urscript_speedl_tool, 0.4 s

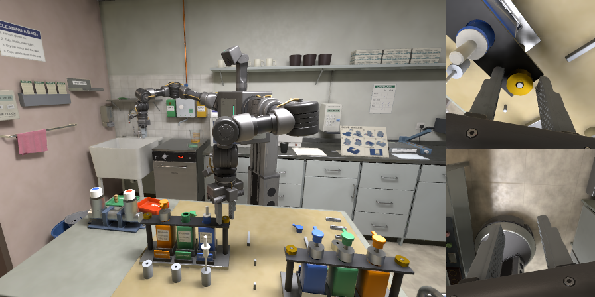R -559 300 1530, 0 100 -1, -12 1 99, 38. L 6 393 630, 0 100 0, 84 0 54, 37. Base. Camera 553, 0 25 97, 100 0 0

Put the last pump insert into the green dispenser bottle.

speedl(in_tool([0.000, 0.000, 0.000, 0.00, 0.00, 0.00]), a=5) # right
rq_move(168) # right
speedl(in_tool([-0.001, 0.000, -0.091, 0.00, 0.00, 0.00]), a=5) # left
rq_move(168) # left
set_base([0.000, 0.000, 0.000])
